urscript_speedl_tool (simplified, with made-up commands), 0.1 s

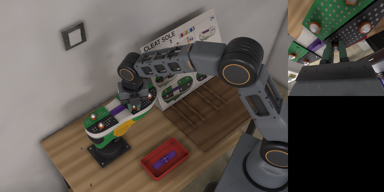R -45 891 703, 0 100 0, 98 0 20, 18. Camera 1118, -1 77 64, 100 1 0

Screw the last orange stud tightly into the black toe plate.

speedl(in_tool([0.000, 0.000, 0.000, 0.00, 0.01, 2.14]), a=5)
rq_move(255)
